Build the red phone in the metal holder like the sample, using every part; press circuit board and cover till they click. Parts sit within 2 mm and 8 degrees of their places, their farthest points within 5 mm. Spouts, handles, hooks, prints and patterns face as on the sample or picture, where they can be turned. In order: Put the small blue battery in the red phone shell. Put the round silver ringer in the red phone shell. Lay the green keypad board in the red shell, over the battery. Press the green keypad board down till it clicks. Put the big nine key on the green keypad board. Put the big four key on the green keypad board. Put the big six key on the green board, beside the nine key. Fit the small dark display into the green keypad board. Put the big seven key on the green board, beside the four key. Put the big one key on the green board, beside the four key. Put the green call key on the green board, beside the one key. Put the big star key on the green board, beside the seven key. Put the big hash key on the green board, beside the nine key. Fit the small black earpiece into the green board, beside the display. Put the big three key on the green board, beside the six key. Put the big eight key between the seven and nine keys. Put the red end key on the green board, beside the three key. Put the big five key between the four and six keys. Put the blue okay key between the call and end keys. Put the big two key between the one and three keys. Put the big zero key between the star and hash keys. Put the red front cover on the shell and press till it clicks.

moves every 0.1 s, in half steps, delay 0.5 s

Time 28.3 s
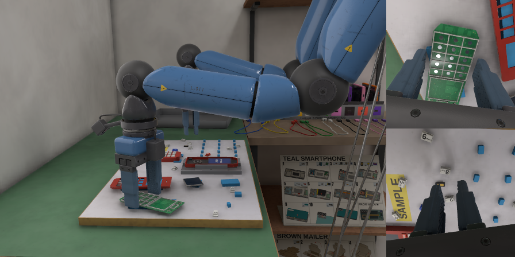C514 R496569519500600500599500514020e574526507 L473577415500600500549500587062e552521402

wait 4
R500500486 L501490501
R500504470 L501480501500502500500
R499512455 L505472506500510500500
R499518446 L512468513501522499500
R498518463 L523476528501542499500
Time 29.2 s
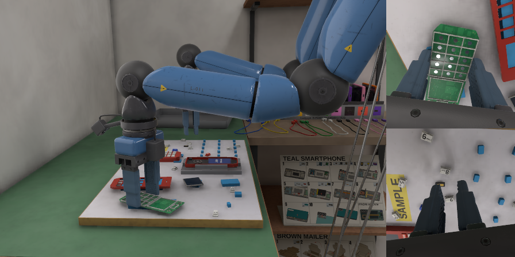C514 R496569519500600500599500514020e574526507 L473577415500600500549500587050e552521402

R499514487 L531488542500562500500
L538494549500572500500
R501502501 L539498551500574500500
R500500500 L541500549500574500500
L540500548500576500500
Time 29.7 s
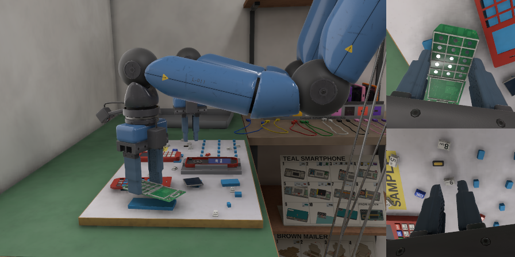C514 R496573509500600500599500514020e574526505 L475570418500600500560500580050e553522402

L538500549500576500500
L538500549500576500500
L540500548501576499500
L541498549501574499500
L541498549500574500500
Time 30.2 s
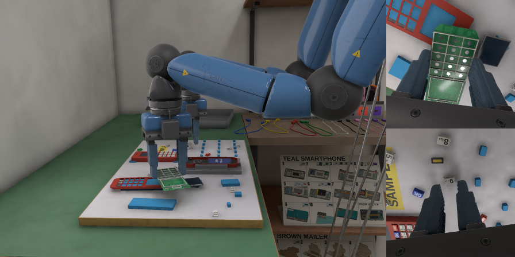C514 R496574508500600500599500514020e575526504 L486569431500600500597500522050e560524406

L538500549500576500500
L538500549500576500500
L540500548500576500500
L540500548500574500500
L538500549500574500500
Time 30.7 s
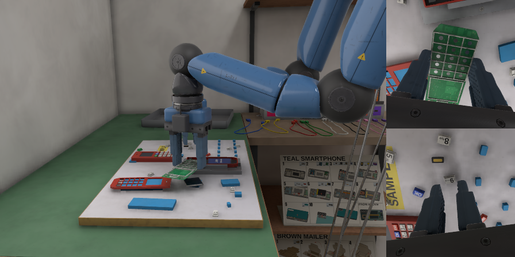C514 R496574508500600500599500514020e575526504 L497569445500600500587500451050e566526408

L535500546500570500500
L531502539501560499500
L520508525501538499500
L511512512500518500500
L504512504500508500500
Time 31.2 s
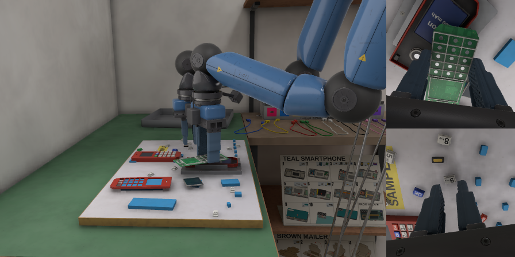C514 R496574508500600500599500514020e575526504 L508570459499600500532500405050e570527411

L500510500
hold
hold
hold
L501500499
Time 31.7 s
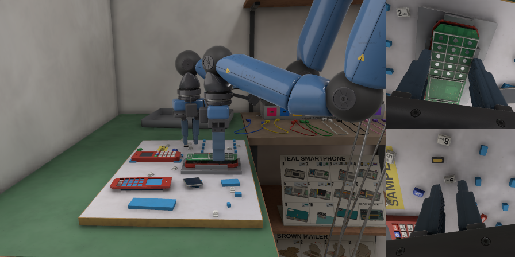C514 R496574508500600500599500514020e575526504 L514572466500600500493500400050e572527413

L501502499
L500504500
L500504500
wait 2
L501502499499500499510
L501502499499500499505
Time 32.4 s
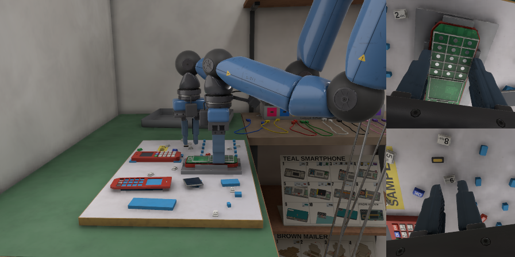C514 R496574508500600500599500514020e575526504 L514573466500600501492501400050e573527413

hold
hold
hold
hold
hold
hold
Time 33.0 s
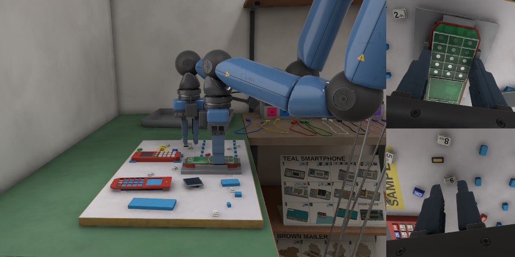C514 R496574508500600500599500514020e575526504 L514573466500600500492500400050e572527413

L501492501
L499486501501500501484
L490490501
L482496501500500500500
L479500501
L482502501
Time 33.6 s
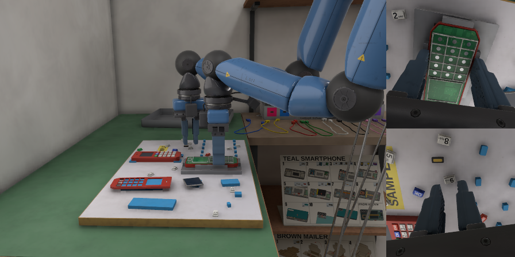C514 R496574508500600500599500514020e575526504 L514574466500600500492500400055e572527413

L490500501
hold
hold
hold
hold
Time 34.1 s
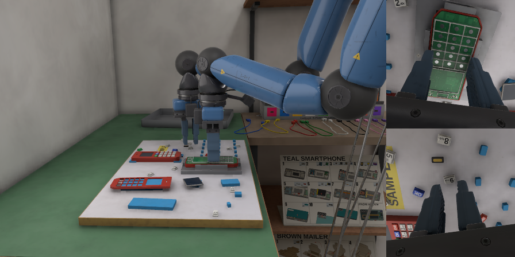C514 R496574508500600500599500514020e575526504 L510572466500600500493500400039e570526414

hold
L501502501
L503506503
L503508500
L500508500
L497508497
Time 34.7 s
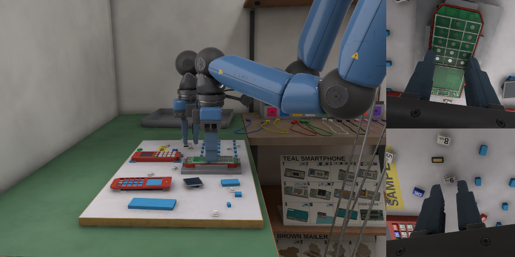C514 R496574508500600500599500514020e575526504 L509572466500600500492500400039e569526414

L495508494
hold
L496510496
L497516497
L500520497
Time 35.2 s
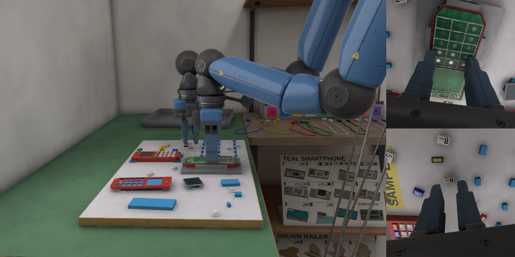C514 R496574508500600500599500514020e575526504 L510573467500600500492500400039e569526415

L501526499
L501530499
hold
hold
R496508501
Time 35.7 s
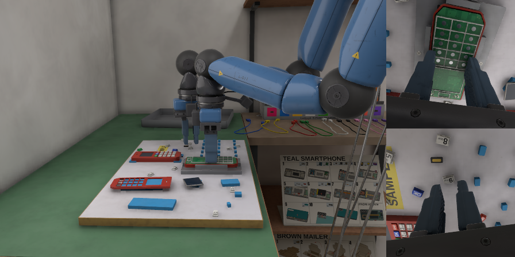C514 R496574508500600500599500514020e575526504 L509573466500600501492501400039e569526415

R496512501500498500500
R497514503
R497516503500498500500
R494516503
R496512501
R496506501
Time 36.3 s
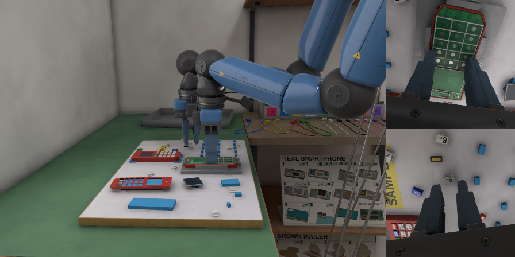C514 R496574508500600500599500514020e575526504 L509573467499600501492501400039e569526415

R496504501
hold
hold
hold
hold
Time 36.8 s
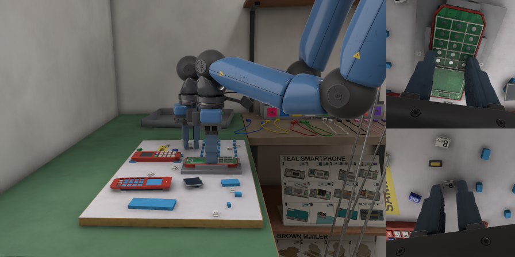C514 R496578508499600500599501516020e575527504 L509573467499600501492501400039e569526415

R496502501
R491504503
hold
hold
hold
R496502501500500497489
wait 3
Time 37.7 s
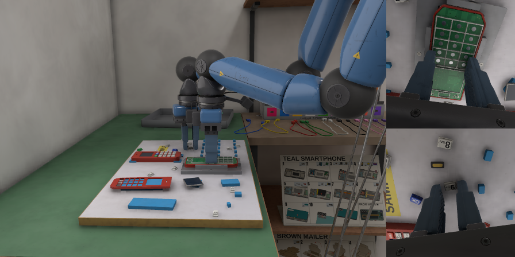C514 R495578509499600500599501516020e575526504 L509573467499600501493501400039e569526415

hold
hold
hold
hold
hold
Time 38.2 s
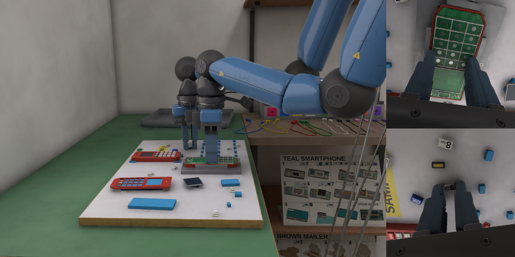C514 R495578509500600500599500516012e574526504 L509573467499600501493501400039e569526415

hold
R499504501
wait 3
L500514497
L500502497
R497498500 L500494497
R500488497500502500500 L499488499500500500481
R505472490499512501500 L495482494500502500500
R510464482499524501500 L486482485500506500500
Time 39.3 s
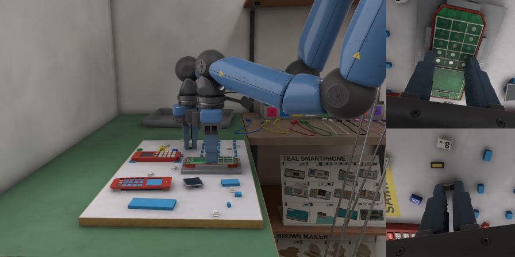C514 R495578509500600500599500516012e574526504 L509573467499600501492501400039e569526415

R519470468500544500500 L464488468500516500500
R525480454501560499500 L441496451500524500500
R527490447501568499500 L427500440500528500500
R529498446500572500500 L423502435499532501500
R529502446497574500500 L425500438499530501500
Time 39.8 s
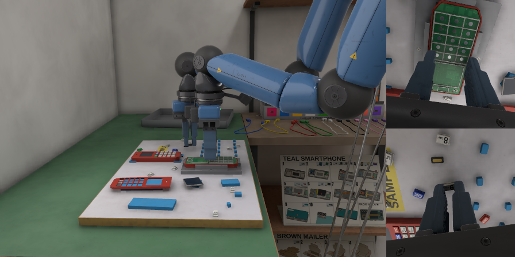C514 R496574507500600499600500509012e575527504 L508570465500600500491500400039e569526415

R530500447497574500500 L434500444500528500500
R530500447499572499500 L454500463500520500500
R530500447499572499500 L477500481499510501500
R530500447500572500500 L492500491
R531502449500572500500
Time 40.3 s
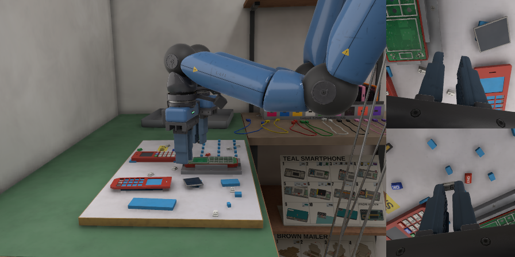C514 R503570494500600500587500451012e580528501 L491570451500600500467500406020e561524413

R530500450499570499500
R525500454499562499500
R517504468500544500500
R509508483500524500500
R503508494499510499500
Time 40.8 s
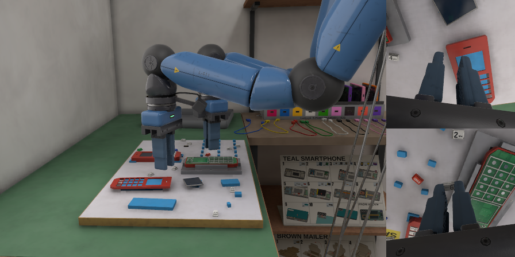C514 R511570479500600500535500406012e586529499 L482570443500600500455500411020e554521412

R501506499
R500504500
hold
hold
hold
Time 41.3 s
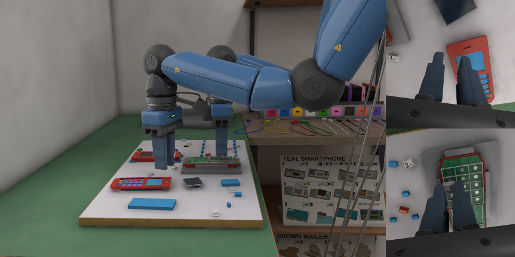C514 R516571470500600500494500400012e589530498 L482569443500600500455500411020e554521412

hold
hold
R503496500
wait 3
R501502499500502500500
R501504499
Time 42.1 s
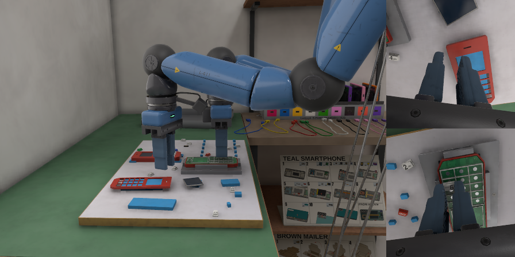C514 R516572470501600500493500400012e589530498 L482570443500600500455500411020e554521412

R500506500
R500508500
R500506500
hold
hold
hold
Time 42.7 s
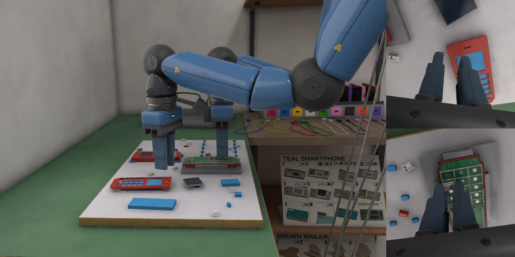C514 R516572470501600500492500400012e589530498 L482570443500600500455500411020e554521412

R500500500500500503510
R500500500500500503505
R500500500500500500500
hold
hold
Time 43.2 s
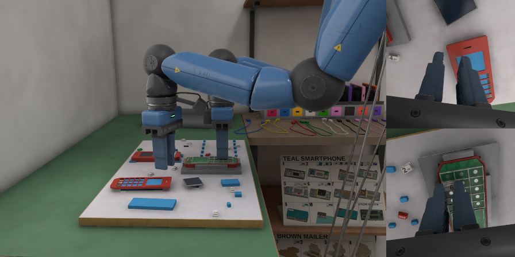C514 R516573470501600500492500400012e590530498 L482570443500600500455500411020e554521412

hold
hold
hold
hold
hold
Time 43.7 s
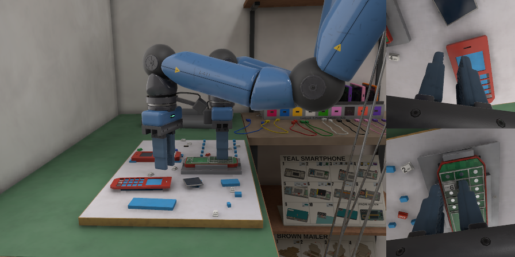C514 R516573470500600500492500400017e590530498 L482570443500600500455500411020e554521412

R500494500
R501488501500502500503
R495484510500510500500
R489484524500520500500
R480490552500540500500 L501498507
R469496575500560500500 L501500518
R463500589500570500500 L503500544
R462500594500574500500 L506500565
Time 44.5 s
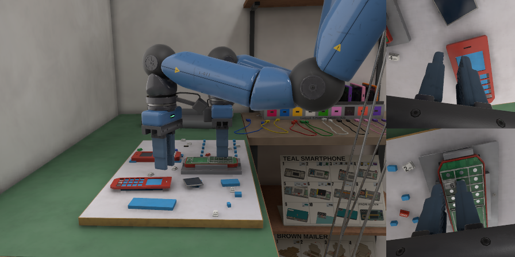C514 R516571471500600500491500400017e590530498 L482570443500600500455500411020e554521412

R462500594500574500500 L509502577
R460500595501574499500 L508504578
R463500595501576499500 L505510558
R462500594501576501500 L503512535
R460500592501574501500 L502512514
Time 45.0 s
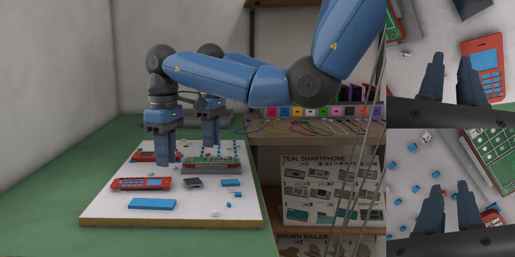C514 R509570489500600499444499417020e587529500 L482569450500600500455500411020e554520414

R462498591503574500500 L500508503
R465498588501570499500 L500504500
R468498580500564500500
R478498556501544501500
R488498531501524501500
